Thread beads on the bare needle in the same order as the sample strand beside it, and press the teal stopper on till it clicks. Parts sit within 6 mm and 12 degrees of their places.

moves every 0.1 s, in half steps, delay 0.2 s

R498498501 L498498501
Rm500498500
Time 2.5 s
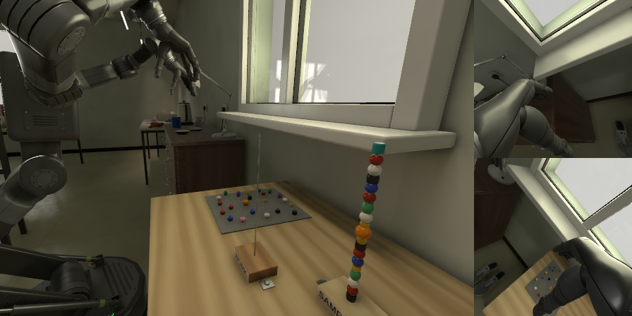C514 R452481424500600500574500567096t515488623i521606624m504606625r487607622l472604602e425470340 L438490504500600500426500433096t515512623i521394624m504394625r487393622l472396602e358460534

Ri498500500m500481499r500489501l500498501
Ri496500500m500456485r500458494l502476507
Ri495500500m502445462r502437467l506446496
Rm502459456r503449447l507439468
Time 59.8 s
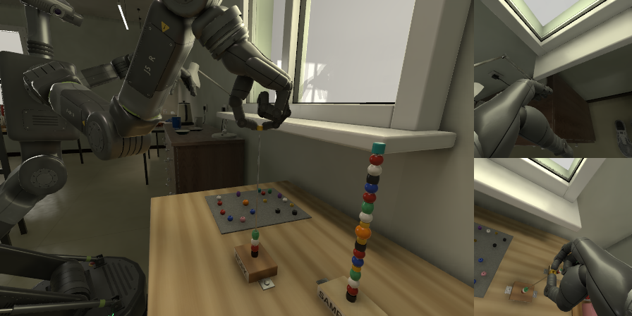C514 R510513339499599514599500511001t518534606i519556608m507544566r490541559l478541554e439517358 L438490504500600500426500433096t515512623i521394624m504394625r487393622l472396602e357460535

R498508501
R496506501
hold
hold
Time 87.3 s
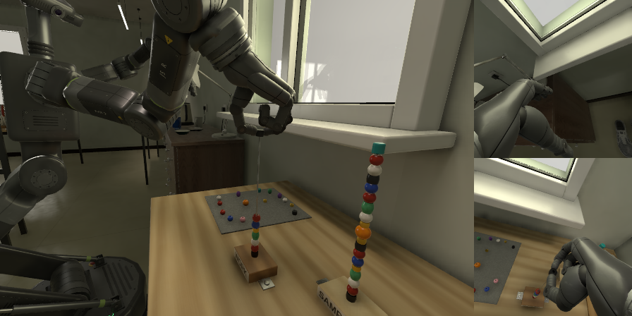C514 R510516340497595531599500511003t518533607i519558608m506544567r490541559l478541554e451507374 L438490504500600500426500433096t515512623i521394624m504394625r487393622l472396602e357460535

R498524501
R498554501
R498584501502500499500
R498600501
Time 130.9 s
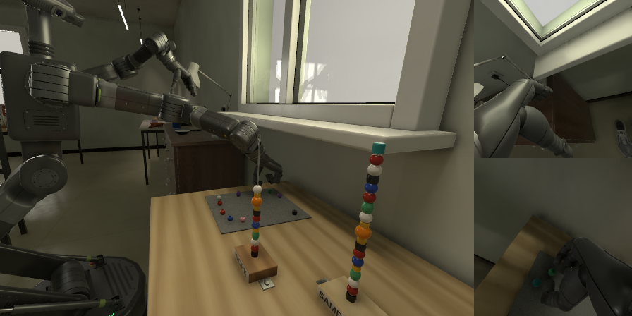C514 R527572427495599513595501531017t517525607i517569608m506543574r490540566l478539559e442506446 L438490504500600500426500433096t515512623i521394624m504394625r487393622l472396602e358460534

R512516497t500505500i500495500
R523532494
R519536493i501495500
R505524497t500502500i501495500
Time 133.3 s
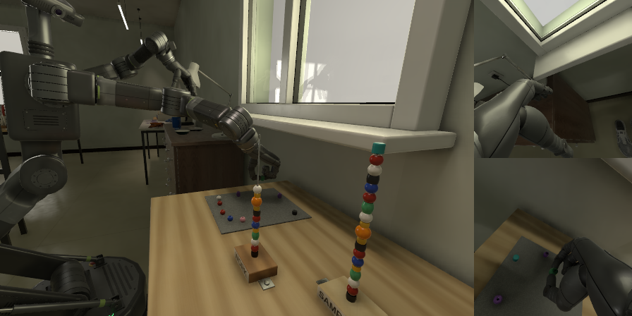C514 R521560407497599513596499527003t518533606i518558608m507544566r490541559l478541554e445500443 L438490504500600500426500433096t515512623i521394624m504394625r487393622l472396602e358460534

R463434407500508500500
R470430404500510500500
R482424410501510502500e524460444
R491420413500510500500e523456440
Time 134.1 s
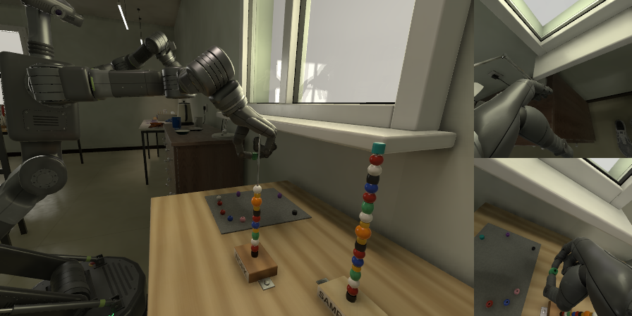C514 R512532370498599514599500515003t518533606i518558608m507544566r490541559l478541554e453486426 L438490504500600500426500433096t515512623i521394624m504394625r487393622l472396602e358460534

R494422408
R490430409500502500500
R489448420
R489470435
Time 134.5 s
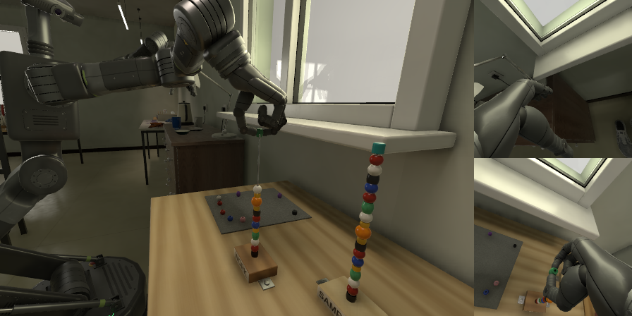C514 R512516351498599514599500511003t518533606i518558608m507544566r490541559l478541554e456478409 L438490504500600500426500433096t515512623i521394624m504394625r487393622l472396602e357460535

R494494460
R495508481
hold
hold
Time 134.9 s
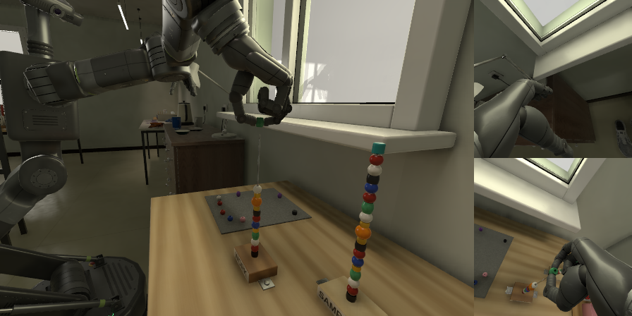C514 R510512339498599514599500510003t518533606i518558608m507544566r490541559l478541554e455474396 L438490504500600500426500433096t515512623i521394624m504394625r487393622l472396602e357460535

hold
R498498501
Rt499501499l500500499
R498502499
R498504499
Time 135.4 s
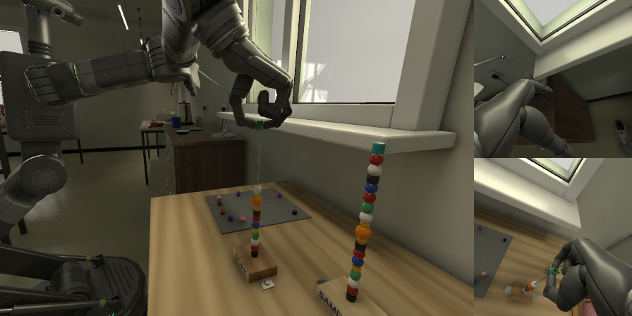C514 R510513339498599514599500510003t518533606i518558608m507544566r490541559l478541554e456475395 L438490504500600500426500433096t515512623i521394624m504394625r487393622l472396602e357460535

R498506499
R498508499
R496508499
R496506499
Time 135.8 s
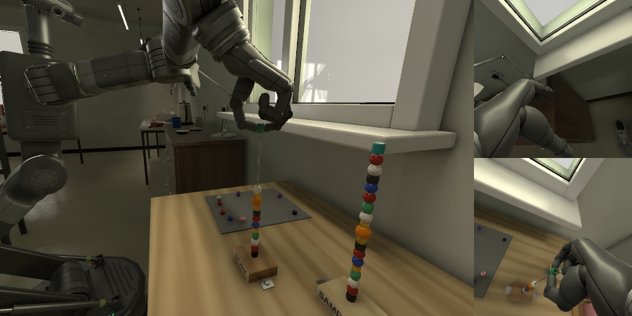C514 R511514339498599514599500510003t518533606i518558608m507544566r490541559l478541553e456476395 L438490504500600500426500433096t515512623i521394624m504394625r487393622l472396602e357460535

R498502501
hold
hold
hold
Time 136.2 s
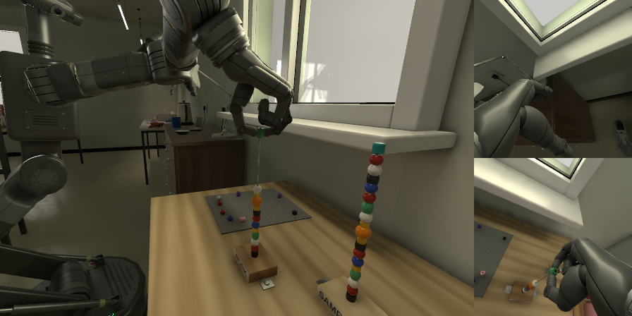C514 R511516339498599514599500510003t517533606i518558608m507544566r490541559l478541553e456477395 L438490504500600500426500433096t515512623i521394624m504394625r487393622l472396602e357460535

R496520501510500499500
R494548502519500501500
R496574499526500503500e499520457
R498584499526500503500
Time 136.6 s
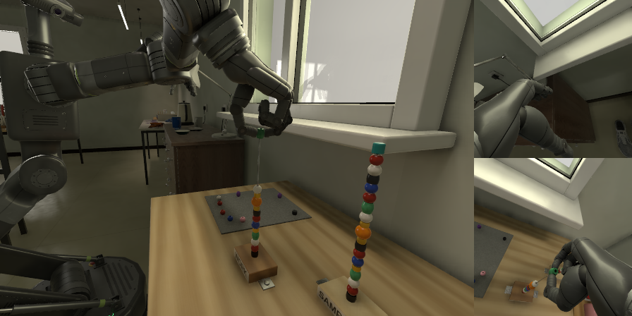C514 R511517339498599516599500511003t517533606i518558608m507544566r490541559l478541553e456477394 L438490504500600500426500433096t515512623i521394624m504394625r487393622l472396602e357460535

R498572499517500502500
R496552501
R496526501
hold
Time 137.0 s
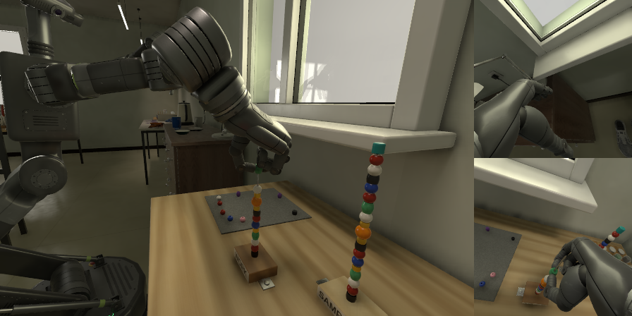C514 R510534339496595532599500511003t517533606i518558608m507544566r490541559l478541553e456482387 L438490504500600500426500433096t515512623i521394624m504394625r487393622l472396602e357460535

hold
hold
R498498499i501498499
R497498495t499500500i500499500
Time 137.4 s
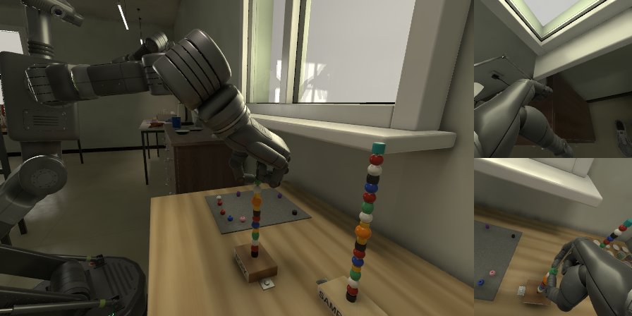C514 R510537340496595532599500511003t517533606i518558608m507544566r490541559l478541553e456484387 L438490504500600500426500433096t515512623i521394624m504394625r487393622l472396602e357460535

R489496476t500499500i500501500
R477498461t500498500i499502500
R445512457t500497500i499503500
R414524473499498498500t500494500i499507500m500500503r500500502l500500502e499504490
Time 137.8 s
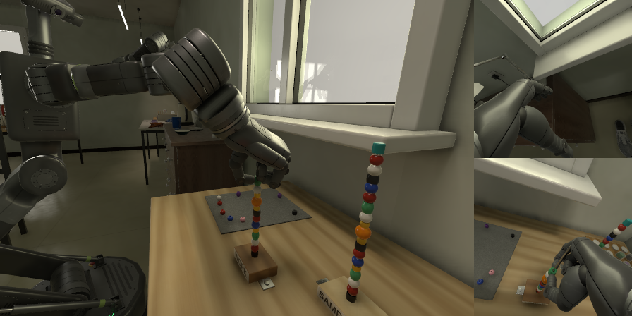C514 R510537338496595532599500511004t517533606i518559608m507544566r490541559l478541553e455484385 L438490504500600500426500433096t515512623i521394624m504394625r487393622l472396602e357460535

R403536507499494498500t500492500i499509499m500499505l501499504
R412540544500492500500t500495500m500500506
R437544575501490502500m500500505r500500502l501499504
R459544596501488502500r500500502
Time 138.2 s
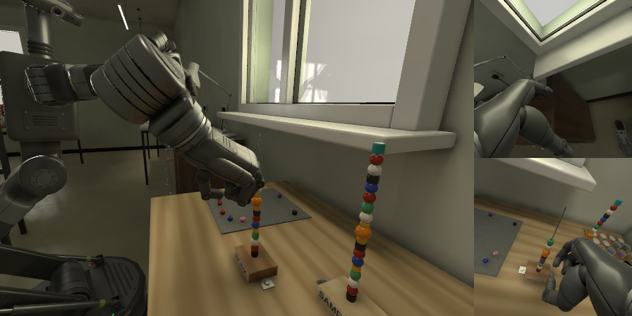C514 R496542332497595532599499512013t517526606i517565608m507544569r490541561l478540555e455485384 L438490504500600500426500433096t515512623i521394624m504394625r487393622l472396602e357460535

R481542609500488500500r500500502l500500502
R488538611498488501500r500500502l500500501e501504589
R493536612498488501500r500500502
R495534611500488500500
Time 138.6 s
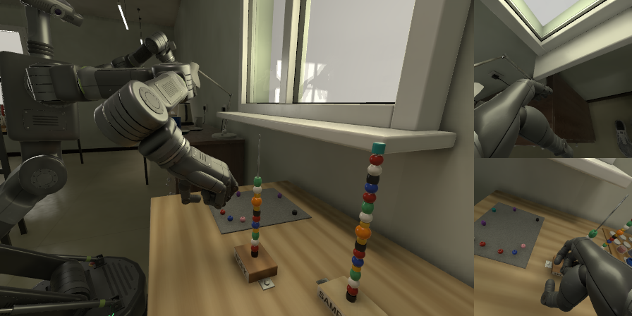C514 R486551347494595532598500518017t517524606i517569607m507544574r490541563l479539559e457488400 L438490504500600500426500433096t515512623i521394624m504394625r487393622l472396602e357460535

R496534609500490500500r500499501
R494532609500490500500r500499501
R495532611500492500500
R496532607500494500500e472500580
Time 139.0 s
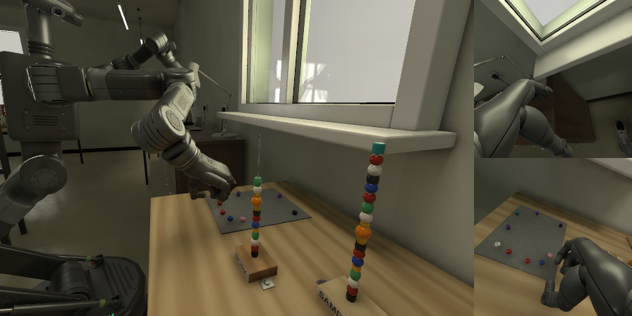C514 R485560373492595530596500527017t517524606i517569607m507544574r490541565l479539559e455489419 L438490504500600500426500433096t515512623i521394624m504394625r487393622l472396602e357460535

R495534597e473500567
R496532578e475502554
R497530552
R498524530
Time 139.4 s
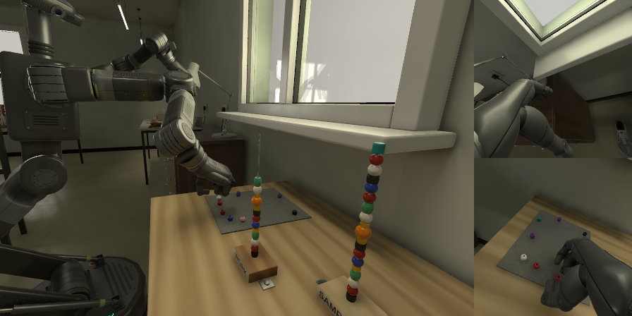C514 R485567394491595529595500531017t517524606i517569607m507544574r490540566l479539559e450489435 L438490504500600500426500433096t515512623i521394624m504394625r487393622l472396602e358460534

R497514513
hold
hold
hold
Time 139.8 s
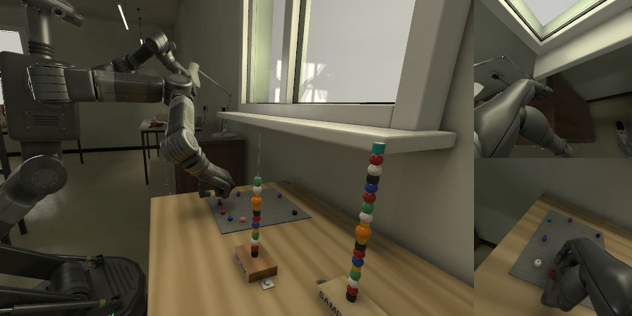C514 R484573402490595529595500531017t517524606i517569607m507544574r490540566l479539559e447491441 L438490504500600500426500433096t515512623i521394624m504394625r487393622l472396602e358460534

R510514499t500505500i500496501
R520532499
R516536500i500495500
R504524501t500502500i501495500
R498512501i501495500
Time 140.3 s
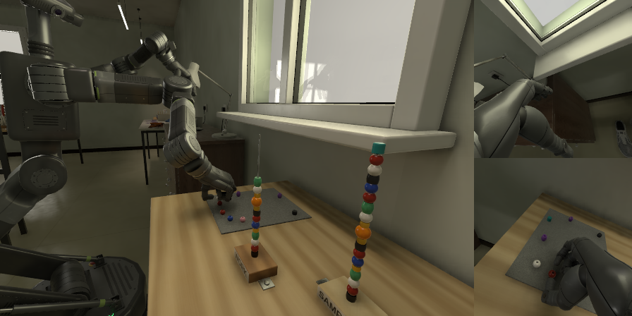C514 R487576402490595530595500531013t517528606i517566608m507544574r490540566l479539559e448494439 L438490504500600500426500433096t515512623i521394624m504394625r487393622l472396602e358460534

R496504499t500502500i501495500
Rt500503500i500495500
Rt500504500i500495500
R498498501t500501500i500499500
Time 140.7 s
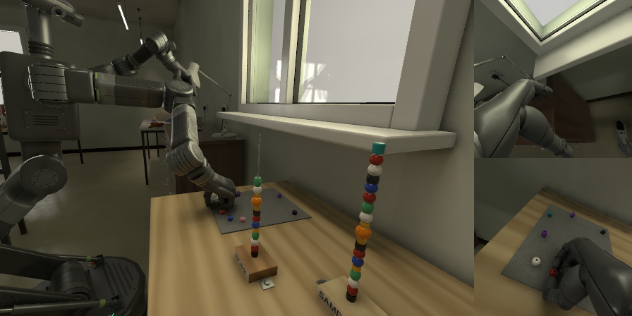C514 R488580402490595530595500531007t517530606i518561608m507544574r490540566l479539559e448496439 L438490504500600500426500433096t515512623i521394624m504394625r487393622l472396602e358460534

Rt501501499i501498498m500500499r500500499l500500499
Ri501497497m500500497r500500497l500500497
Rt500503498i500496498
Ri500496499m500500497r500500497
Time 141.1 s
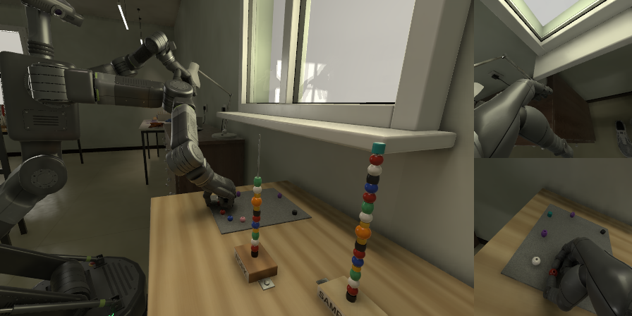C514 R488580402491595530595500531005t517531607i518558608m507544574r490540566l479539559e448496439 L438490504500600500426500433096t515512623i521394624m504394625r487393622l472396602e358460534

R498496501m500500497r500500497l501501498
R498486499m500500497l501501498
R499472496m500500497r500501498
R505446488e505464495
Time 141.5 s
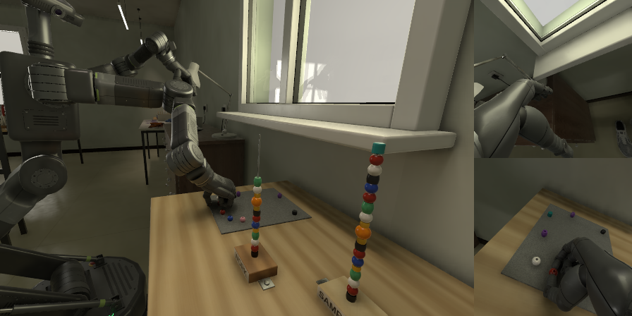C514 R488580402491595530595500531003t518533606i518558608m507544570r490540562l479539556e448496439 L438490504500600500426500433096t515512623i521394624m504394625r487393622l472396602e358460534

R510424477r500501499l500501499e507452488
R516410460500502500500e510450477
R523408446500504500500
R529408436500508500500
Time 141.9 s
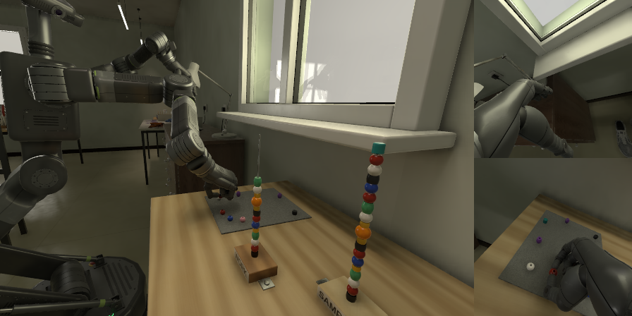C514 R489571400491595530595500531003t517533606i518558608m507544567r490541560l479540554e449490438 L438490504500600500426500433096t515512623i521394624m504394625r487393622l472396602e358460534

R532412433500510500500
R532412435500510500500
R533412437500510500500e512462451
R533410437500510500500e508458452
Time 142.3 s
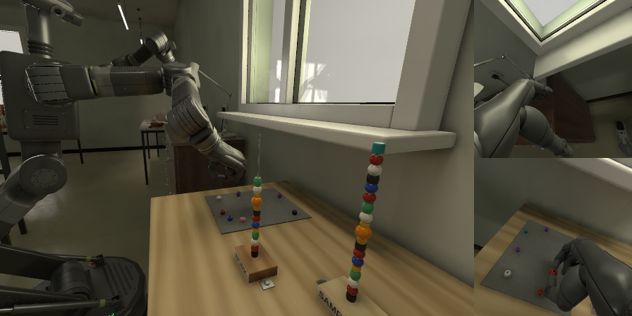C514 R495552387492595530597500526003t517533606i518558608m507544567r490541560l479541554e451482431 L438490504500600500426500433096t515512623i521394624m504394625r487393622l472396602e358460534

R533410439500512500500e507460448
R533410437500512500500
R529414432500510500500
R523420425499508498500
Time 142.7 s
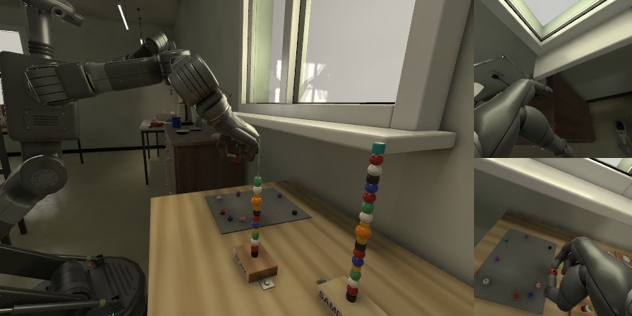C514 R502535375494595530598500519003t517533606i518558608m507544567r490541560l479541554e453473421 L438490504500600500426500433096t515512623i521394624m504394625r487393622l472396602e357460534

R517426417499508498500
R513434408499506498500
R508444407500504500500
R504464416
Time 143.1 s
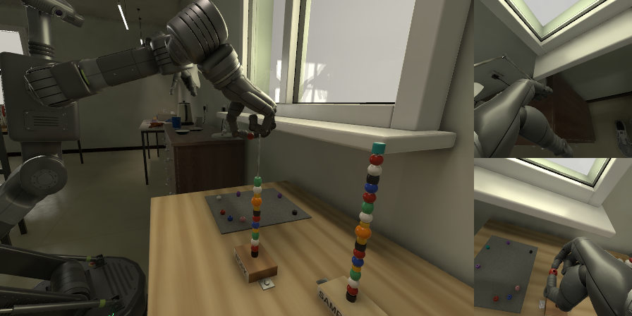C514 R508518359496595530599500512003t517533606i518558608m507544567r490541560l479541554e454468407 L438490504500600500426500433096t515512623i521394624m504394625r487393622l472396602e358460534

R501484435
R500500461
R499508482
R499508496
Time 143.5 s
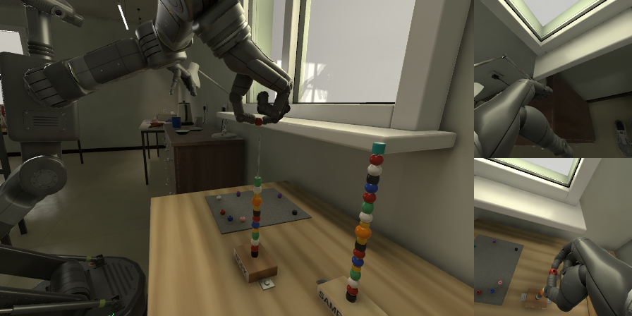C514 R510511342496595531599501511003t517533606i518558608m507544567r490541560l479541554e453467390 L438490504500600500426500433096t515512623i521394624m504394625r487393622l472396602e357460535

hold
hold
hold
R496498499
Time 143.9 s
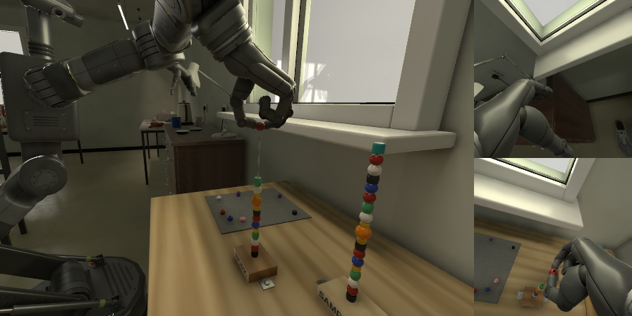C514 R510513340496595531599501511003t517533606i518558608m507544567r490541560l479541554e453468387 L438490504500600500426500433096t515512623i521394624m504394625r487393622l472396602e357460535

R496502501e498494494
R496506501e499498496
R498508501
R496508501
R496506501
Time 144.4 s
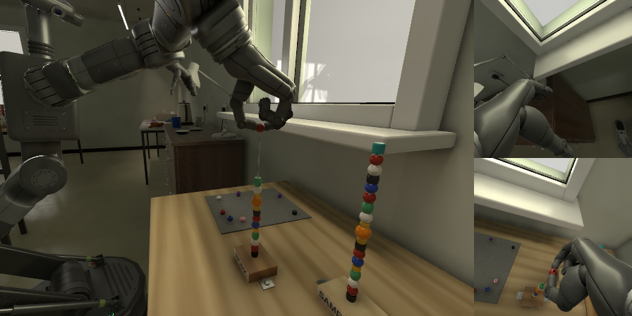C514 R510514340496595530599500511003t517533606i518558608m507544567r490541560l479541554e453468387 L438490504500600500426500433096t515512623i521394624m504394625r487393622l472396602e357460535

R496504501
hold
Rt500501500i501495497m500500499r499501499
hold
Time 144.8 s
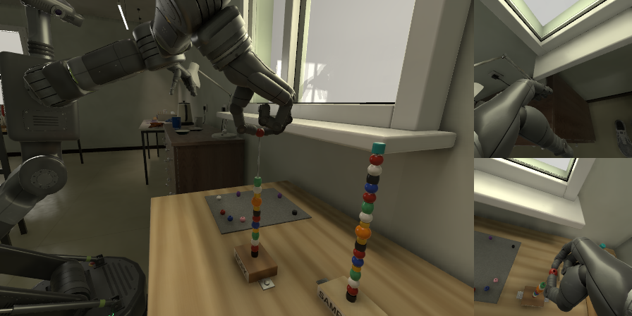C514 R510516340496595530599501511003t517533606i518558608m507544567r490541560l479541554e453469387 L438490504500600500426500433096t515512623i521394624m504394625r487393622l472396602e357460535

hold
R498530501502500499500
R498564499504500499500
R498584499
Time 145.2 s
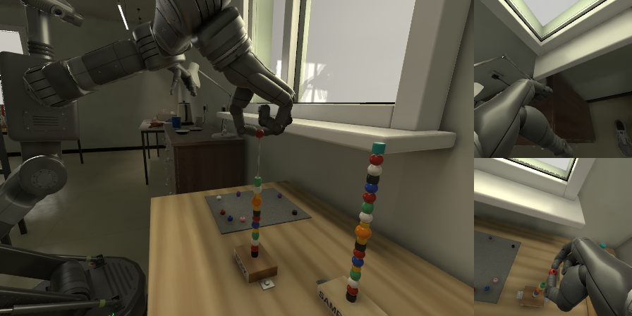C514 R510516340496595530599501511003t517533607i518558608m507544566r490542559l479541554e453469387 L438490504500600500426500433096t515512623i521394624m504394625r487393622l472396602e357460535

R498576501
R498546501
R496514501
hold
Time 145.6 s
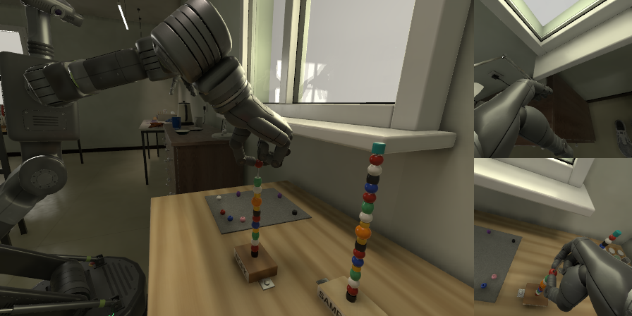C514 R511531340496595532599500511003t517533607i518558608m507544566r490542559l479541554e454476386 L438490504500600500426500433096t515512623i521394624m504394625r487393622l472396602e357460535

hold
R498496499i501497498
R498498492t500501500i500499500
R491498475t500499500i500501500
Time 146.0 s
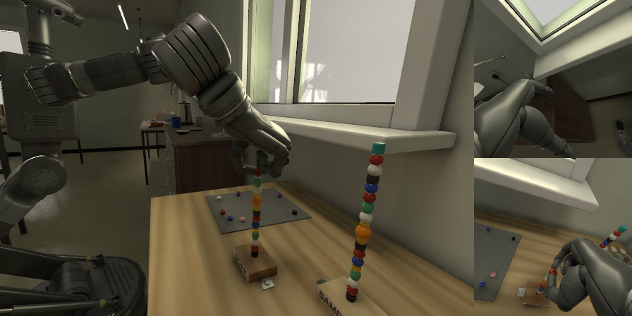C514 R510533340497595532599500511003t517533607i518558608m507544566r490542559l479541554e455477386 L438490504500600500426500433096t515512623i521394624m504394625r487393622l472396602e357460535

R479500460t500498500
R449514456499494498500t500497500i500502500e492506463
R420532465498486499500t500495500i499506500m500500502r500500502l500499501e493506475
R407546492495476497500t499492501i498511500m500500505r500500503l500498503e498506494
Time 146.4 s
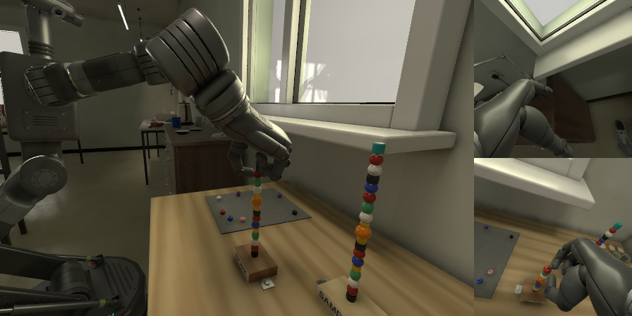C514 R509534335496595532599500511004t517532607i518558608m507544566r490542559l479541554e454478382 L438490504500600500426500433096t515512623i521394624m504394625r487393622l472396602e357460535

R410552520493468496500t500494500m500500506r500501503l500499504e505516511
R433554551491464496500m500500505r500500502l501499504e511516532
R459550571489462497500t500500499m499500503r500500502e513518550
R482550586489460497500m499500502e513516563
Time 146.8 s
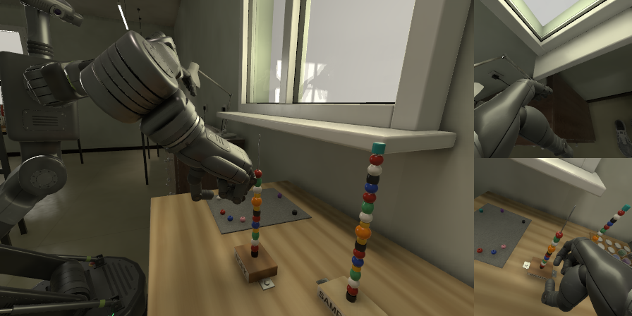C514 R492543332494596528597498525017t517524607i517568608m507544570r490542562l478540556e454479381 L438490504500600500426500433096t515512623i521394624m504394625r487393622l472396602e357460535

R493544589491460496500r500500502l500500501e510518561
R502544593491462496500m500500501
R509546597491464496500r500499501
R516548599493468496500r500499501
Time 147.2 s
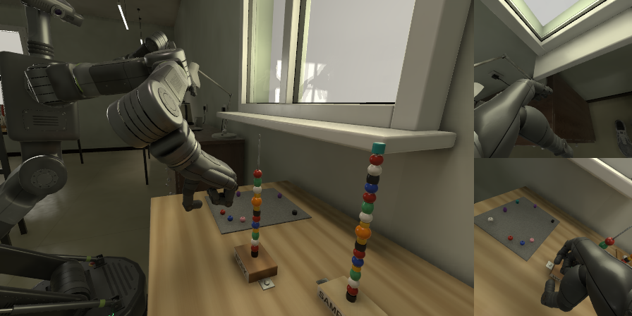C514 R487553348491598519586499551018t517524606i517570608m506544574r490542564l479539559e456482393 L438490504500600500426500433096t515512623i521394624m504394625r487393622l472396602e357460535

R520546596495474495500
R521546586497484497500r500499501
R519542570
R511534542
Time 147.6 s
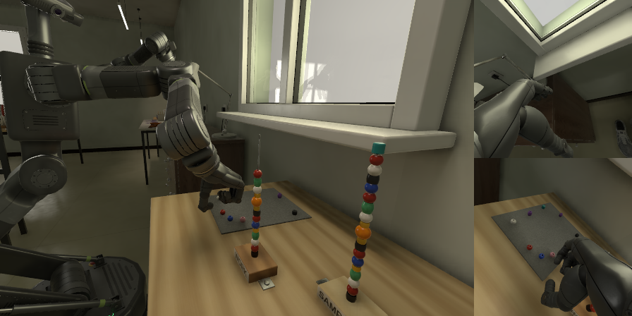C514 R490564367490599511573500569018t517524606i517570608m506544574r490541565l478539559e457487408 L438490504500600500426500433096t515512623i521394624m504394625r487393622l472396602e357460535

R504526524e500510506
R500514508
R499504504500500500500
hold
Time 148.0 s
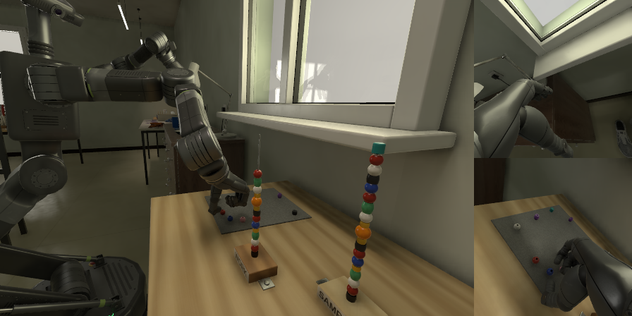C514 R493572378490599510571500571018t517524606i517570608m506544574r490540566l478539559e456490415 L438490504500600500426500433096t515512623i521394624m504394625r487393622l472396602e357460534

hold
R511514503t500503500i500497500
R520532507t501505500i501495500
R516536506i501495500
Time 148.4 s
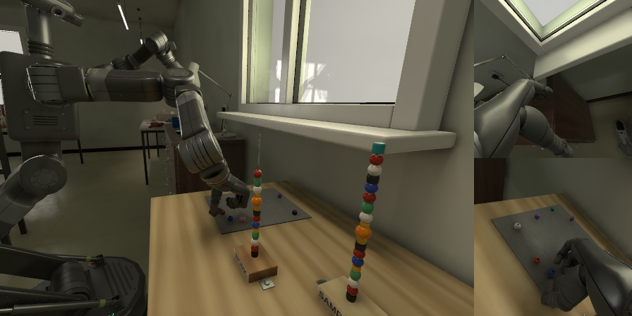C514 R493573378490599510571500571018t517524606i517570608m506544574r490540566l478539559e456490415 L438490504500600500426500433096t515512623i521394624m504394625r487393622l472396602e357460534

R504526501t500503500i501494500
R498512501i501495500
R498504501t500501500i501494500
Rt500502500i500494500
